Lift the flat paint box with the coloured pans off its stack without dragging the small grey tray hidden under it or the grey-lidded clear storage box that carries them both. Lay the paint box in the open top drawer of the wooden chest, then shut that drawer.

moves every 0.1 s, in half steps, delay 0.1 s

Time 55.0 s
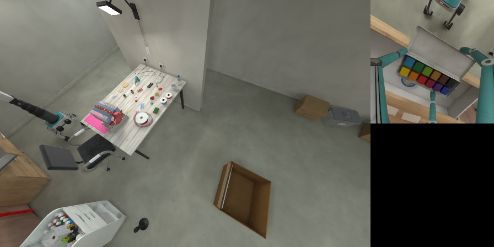C563 R000824411500600500586500450147t500425701i570542700m429543700e000766478

R376522490t498507501e447504554
R366526489t498507501e449510554
R362526488t498507501e454512553
R360528487t498507501e459510551
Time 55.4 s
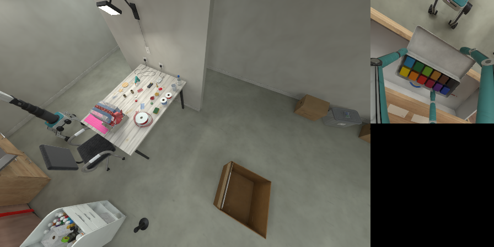C563 R000827410500600500586500450147t500425701i570542700m429543700e000767484

R361526485t498507501
R361526485498502501500t498507501
R360528487t498507501
R362530488t498507501
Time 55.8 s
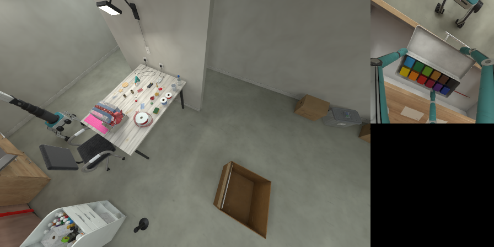C563 R000833407500600500586500449147t500425701i570542700m429543700e000769493

R370536488t498507501
R382546489t498507501
R403560491t498507501
R423578493t498507501
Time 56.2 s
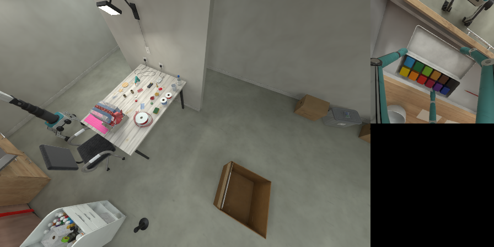C563 R000838405501600500586500449147t500425701i570542700m429543700e000771496

R445596497t498507501
R467614499t498507501
R485628500t498507501
R498634501t498507501
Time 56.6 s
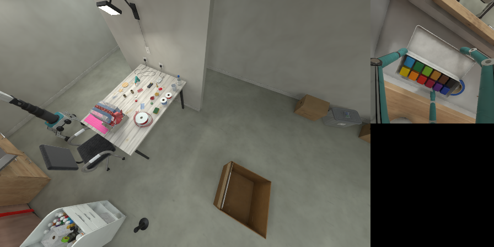C563 R000853404500600500586500449147t500425701i570542700m429543700e000777496

R502632501t498507501
R501620502t498507501
R502604501t498507501
R502584501t498507501
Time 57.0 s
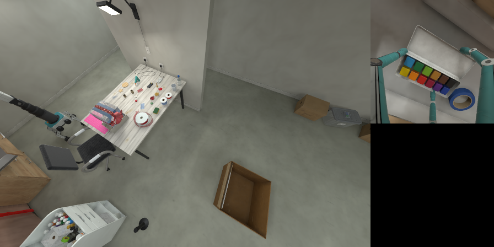C563 R000877404500600500586500449147t500425701i570542700m429543700e000789495

R504562501t498507501
R504536501t498507501
Rt498507501
Rt498507501
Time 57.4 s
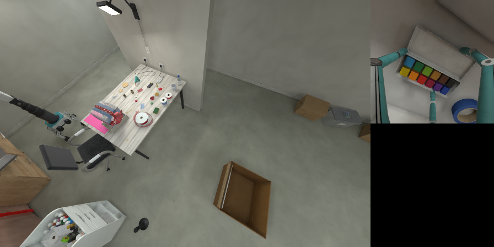C563 R000887404500600500586500449147t500425701i570542700m429543700e000793494

Rt498507501
Rt498507501
Rt498507501
Rt498507501
Rt498507501
R503494503t498507501
Rt498507501
Rt498507501
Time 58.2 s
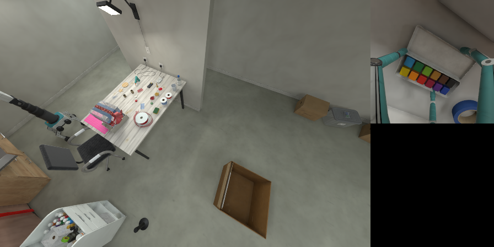C563 R000887404500600500586500449147t500425701i570542700m429543700e000793494

Rt498507501
Rt498507501
Rt498507501
Rt498507501
Rt498507501
R502500501t498507501
R502504501t498507501
R504510501t498507501
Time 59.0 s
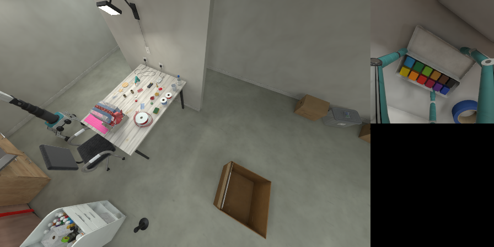C563 R000888404500600500586500449147t500425701i570542700m429543700e000794495

R504510501t498507501
R502512501t498507501
R502512501500500500500t498507501
R502512501t498507501
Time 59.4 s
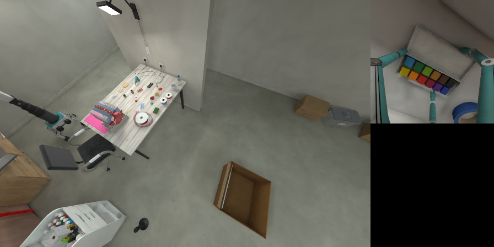C563 R000890404500600500586500449147t500425701i570542700m429543700e000795494

R502512501t498507501
R502496501t498507501
Rt498507501
Rt498507501
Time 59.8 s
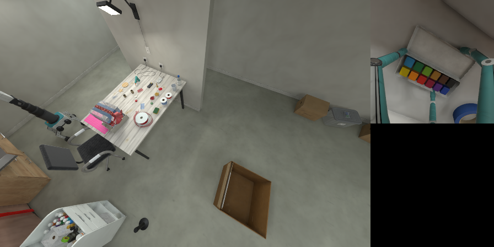C563 R000891404500600500586500449147t500425701i570542700m429543700e000795494

Rt498507501
Rt498507501
Rt498507501
Rt498505501i480494503m522492503
R504498501t499502500i493498501m507497501
Rt500499500i501500500m499500500
Rt500499500i501501500m499501500
Rt500498500i501501500m499501500
Rt500498500i501501500m499501500
Rt500492500i504503500m496503500
Rt500484500i510505500m491505500
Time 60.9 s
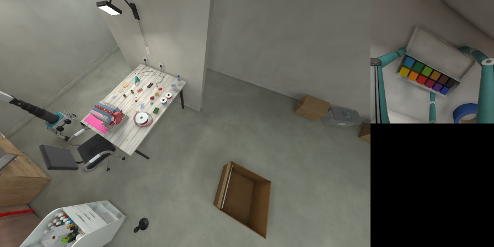C563 R000891404500600500586500449153t500422700i573543700m426544700e000795494

Rt500479498m493503500
Rm496501500
R502492501t500495499i501500500
R502472501t500503501
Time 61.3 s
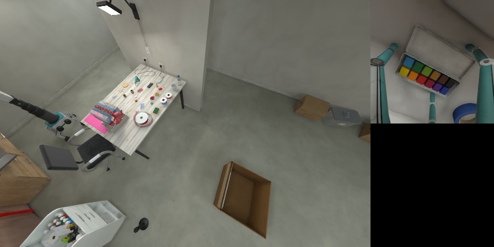C563 R000891404500600500586500449175t500399699i583548700m417548699e000795494

R502444501t500504501
R502414501t500503501
R501394502
R502380501t500501500
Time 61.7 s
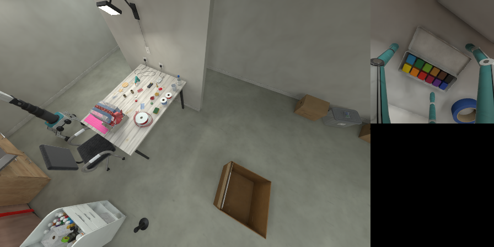C563 R000884404500600500586500449175t500403700i583548700m417548699e000792495

R502376501e477444502
R502378501
R502386501
R501400502
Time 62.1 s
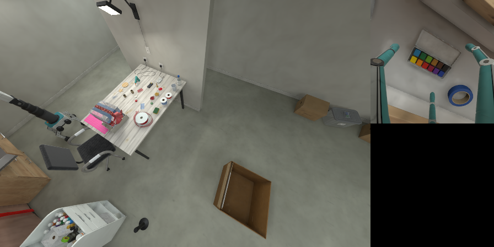C563 R000863404500600499586500449175t500404700i583548700m417548699e000782497

R501418502
R502444501
hold
R504486501
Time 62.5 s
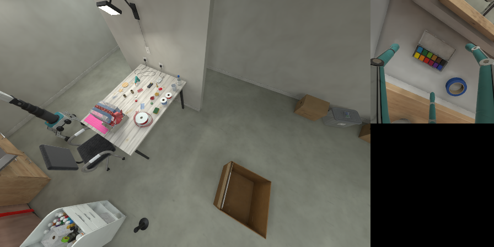C563 R000851404500600499586500449175t500404700i583548700m417548699e000778497

hold
hold
hold
R518496526499494502500
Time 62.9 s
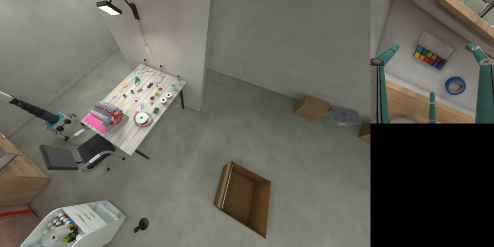C563 R000850404500600500586500449175t500404700i583548700m417548699e000778497

R535496554499486504500
R551496583496478505500e458504573
R561494600495472505500
R566496610495470505500
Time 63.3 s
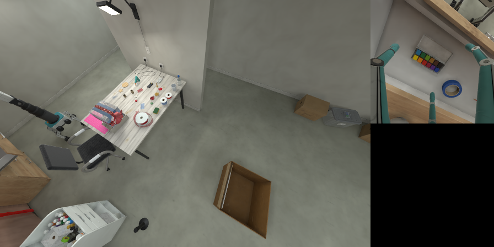C563 R000850412498600498590501456175t500404700i583548700m417548699e000778506

R571496616495468505500
R571494616496468505500
R571494616496468505500
R571494616496468505500
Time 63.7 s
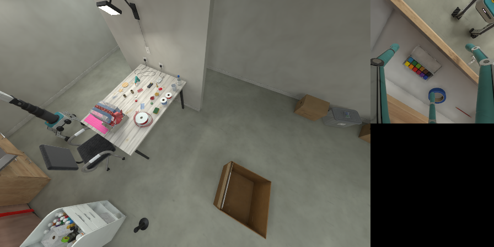C563 R000849430495600494596503472175t500404700i583548700m417548699e000779521

R571496616496468505500e479496581
R568504611496468505500e483498576
R563514601496468505500
R550536581497476503500
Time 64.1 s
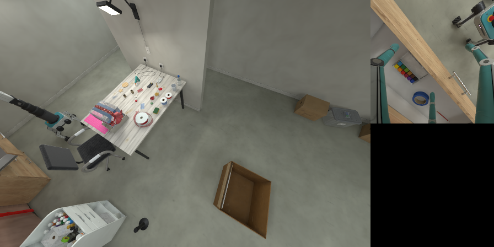C563 R000850447493599490599506489175t500404700i583548700m417548699e000779533

R537562558
R522586533500492500500
R509598511
R494582486
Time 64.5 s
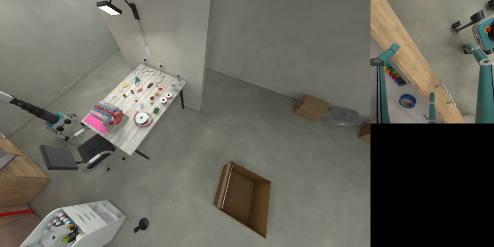C563 R000860456493599488600507498175t500404700i583548700m417548699e000785538

R483556466
R474528453498500501500
R471514448
R468506443493500504500
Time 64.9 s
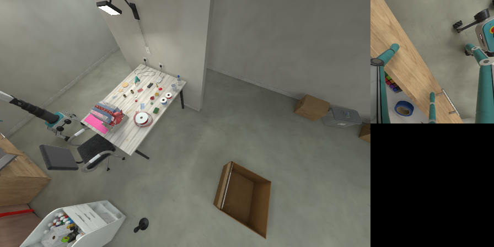C563 R000869452493599489600507499175t500404700i583548700m417548699e000788536

R462504435490500506500
R452502412485498508500t500495499m498498500e504498472
R441504394485496508500t500493498
R435504384483494510500t500492497m495495499
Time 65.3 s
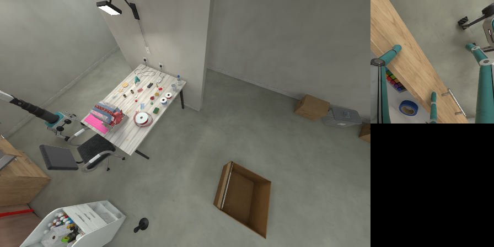C563 R000870442490598485599510496175t500408701i583548700m420552700e000789530

R433504383482494512500t500492497m494495499
R432504381480496511500m493495499
R431504378480496511500t500492497
R429504378480496511500t500492497m493496499
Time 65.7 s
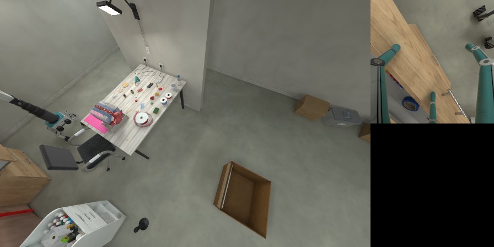C563 R000872425485596476599514495175t500406700i583548700m420549700e000791523

R428504380480496513500t500492497m492496498
R430502380480496513500m492497498e521504448
R431502383482498513500m491497498
R436500390482498512500t500492497
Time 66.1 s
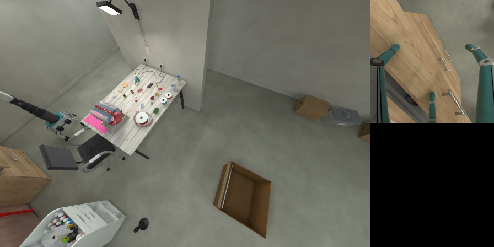C563 R000874406480592467598519494175t500405700i583548700m419547700e000792515

R441500400485498510500m491498497
R449498415487498509500
R460496430488498507500m490499497
R472494453m490500497
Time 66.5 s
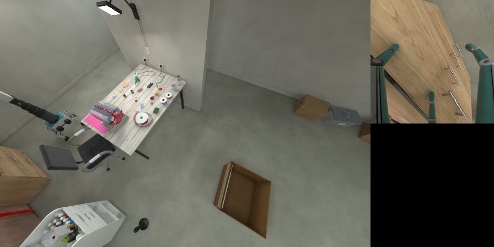C563 R000875393477589461597523493175t500404699i583548700m418546700e000793509

hold
R492490485497500503500m491500497
Rm491501497
Rm490501497
